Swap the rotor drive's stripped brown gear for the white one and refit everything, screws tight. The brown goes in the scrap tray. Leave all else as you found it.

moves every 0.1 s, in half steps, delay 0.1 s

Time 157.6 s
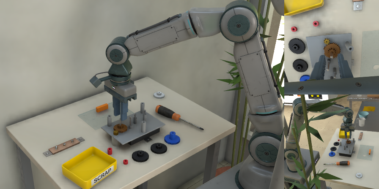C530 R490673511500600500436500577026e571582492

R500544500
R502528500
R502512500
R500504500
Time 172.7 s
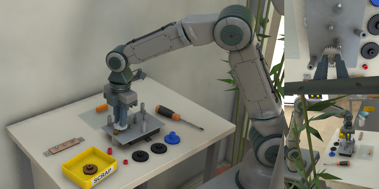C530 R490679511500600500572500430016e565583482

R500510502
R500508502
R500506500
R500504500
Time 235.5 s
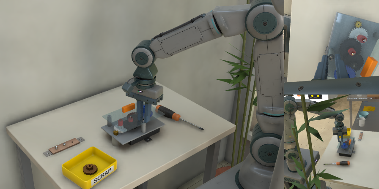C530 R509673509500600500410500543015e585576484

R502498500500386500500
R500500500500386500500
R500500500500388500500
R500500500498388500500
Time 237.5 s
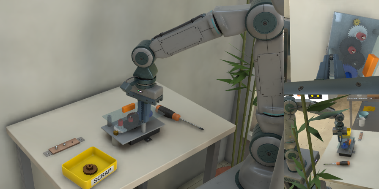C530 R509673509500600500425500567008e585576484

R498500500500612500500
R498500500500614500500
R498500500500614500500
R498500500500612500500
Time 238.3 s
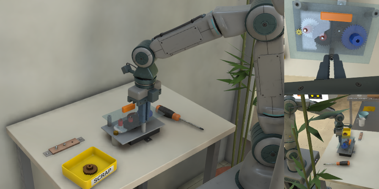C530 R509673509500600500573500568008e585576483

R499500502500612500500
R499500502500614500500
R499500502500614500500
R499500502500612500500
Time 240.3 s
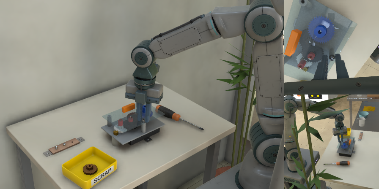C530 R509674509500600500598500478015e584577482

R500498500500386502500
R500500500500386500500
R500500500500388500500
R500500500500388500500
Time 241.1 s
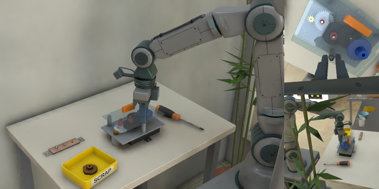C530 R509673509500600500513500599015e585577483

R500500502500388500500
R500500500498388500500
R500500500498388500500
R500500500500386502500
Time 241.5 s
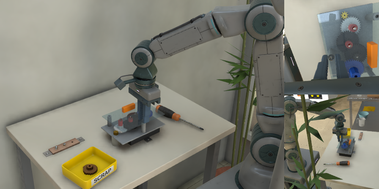C530 R509674509500600500435501576015e585577484

R500498500500386502500
R502498500500388500500
R500500500500388500500
R500500502500388500500
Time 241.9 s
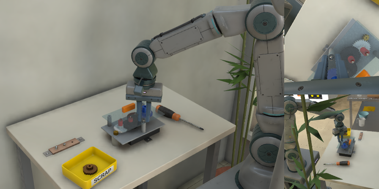C530 R509673509500600500400500503015e585577484

R500500500500386502500
R500500500500388502500
R500500500500416500500
R500500502500460500500
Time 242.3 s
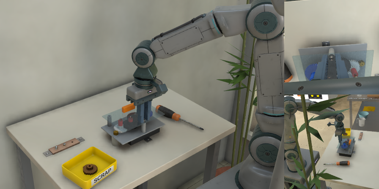C530 R509673509500600500429500430015e586576485

R500500500
hold
R500500500500502500485
R500500500500530500500
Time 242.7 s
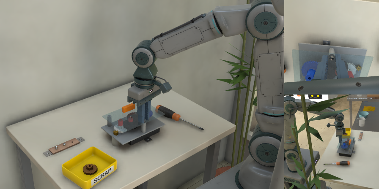C530 R509673509500600500436500423015e586576485

R500500500500574500500
R500500500500602500500
R500500500500612498500
R500500500500614500500
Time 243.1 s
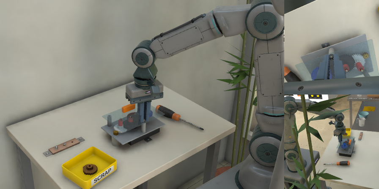C530 R509673509500600500405500469008e586576485

R500500500500612500500
R500500500500612500500
R500500500500614500500
R500500500500614500500
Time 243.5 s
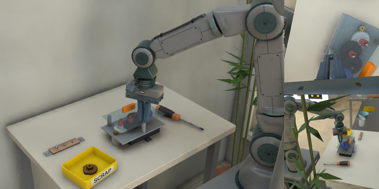C530 R509673509500600500413500549008e585577484

R498500500500612500500
R498500500500612500500e496500491
R498500500500612500500
R498500500500614500500
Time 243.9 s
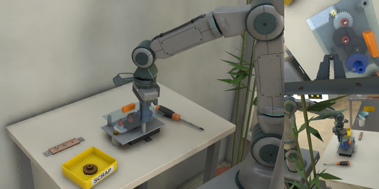C530 R509673509500600500478500598008e585576483

R498500500500614500500
R498500500500612500500
R498500500500612500500
R499500502500614500500
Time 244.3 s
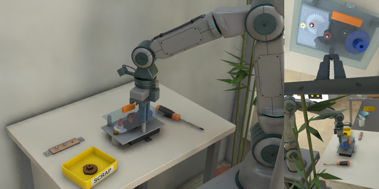C530 R509674509500600500557500582008e585576483

R499500502500614500500
R499500502500612500500
R499500502500612500500
R499500502500614500500
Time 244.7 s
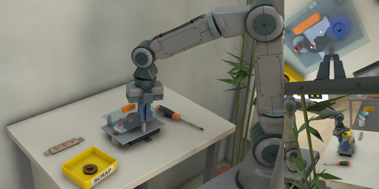C530 R509674509500600500599500513008e585576482

R500500502502614500500
R500500502501612498500
R500500502500612498500
R500500502500614500500
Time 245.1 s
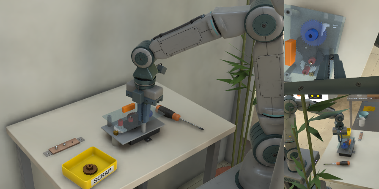C530 R509674509500600500576500435008e584577482

R500500502500614500500
R500500502500612498500
R500500502500612498510
R502500501502556500507
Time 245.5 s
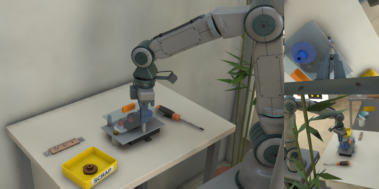C530 R509674509500600499503499400008e584577481

R502500500502466500500
R500500498500406500500
R498500500500388500500
R500500502500386502500
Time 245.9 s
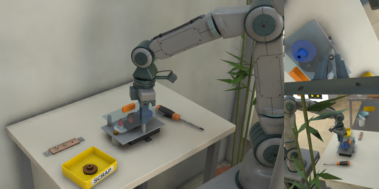C530 R509674509500600500530500405015e584577482

R502500500500386502500
R500500500500388500500
R500500500500388500500
R500500500498388500500
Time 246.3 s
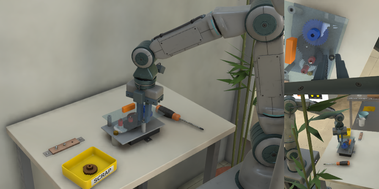C530 R509674509500600500591500458015e585576482

R500498500498386500500
R500500500500386500500e499500496
R500500500500388502500
R500498498500388502500
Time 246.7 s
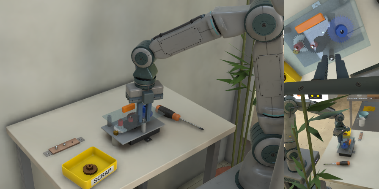C530 R509674509500600500592500540015e585577482

R500498502500388500500
R500500500500386500500
R500500500500386500500
R502500500500388500500
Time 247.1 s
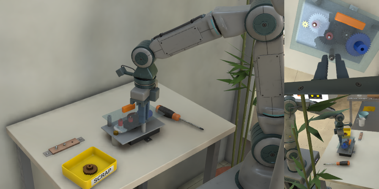C530 R509673509500600500532500595015e585577483

R500500500500388500500
R500500500500388500500
R500500502500388502500
R500500502500386502500
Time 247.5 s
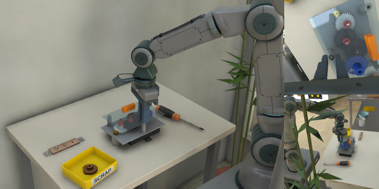C530 R509673509500600500452500588015e585577483

R500500500500386500500
R500500500500388500500
R500500500500388500500
R502498500500388500500
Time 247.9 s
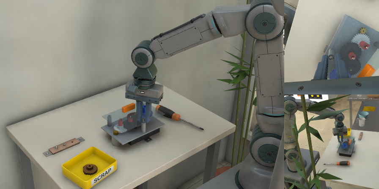C530 R509674509500600500403500524015e585577484

R500500500500386500500
R500500500498386500500
R500500500498388500500
R500500500500416502500
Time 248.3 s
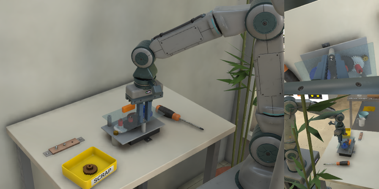C530 R509673509500600500417500444015e585577485

R500500500500460502500
hold
hold
R500500500500508500485
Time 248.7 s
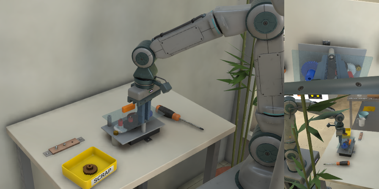C530 R509673509500600500436500423015e586576485

R500500500500548500500
R500500500500590500500
R500500500500608498500
R500500500500612498500
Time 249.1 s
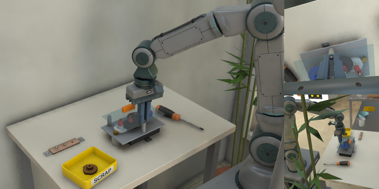C530 R509673509500600500409500458008e586576485

R500500500500612500500
R500500500500612500500
R500500500500614498500
R500500500500614498500
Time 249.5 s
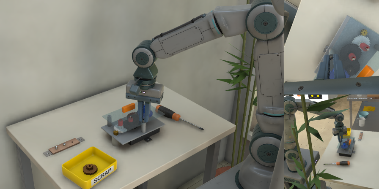C530 R509673509500600500408500538008e586576484

R500500500500612500500
R500500500500612500500
R500500500500614498500
R500500500500614498500e494500491
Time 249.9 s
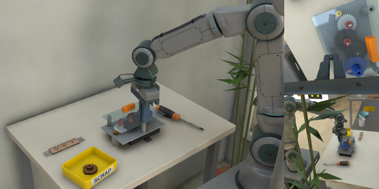C530 R509673509500600500466500594008e586576484

R498500500500612500500
R498500500500612500500
R498500500500614500500
R498500500500614500500
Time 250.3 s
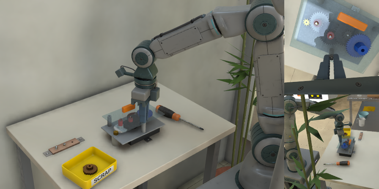C530 R509673509500600500547500588008e585576483

R498500500500612500500
R498500500500612500500
R498500500500612500500
R498500500500612500500
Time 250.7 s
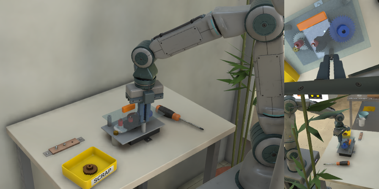C530 R509673509500600500597500525008e585576482

R498500500500614500500
R498500500500614500500
R500500500500612500500
R500500500500612500500
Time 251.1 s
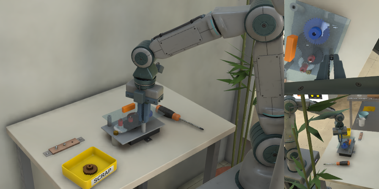C530 R509673509500600500583500445008e584576482

R500500500500612500500
R500500500500614498500
R500500500500614498500
R500500500500598498510
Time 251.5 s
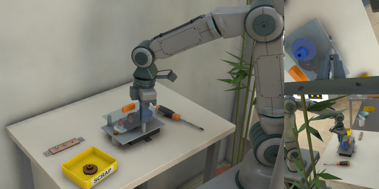C530 R509674509500600500515500401008e584576481

R500500500500522500507
R500500502500442502500
R500500502500402502500
R500500500500394500500
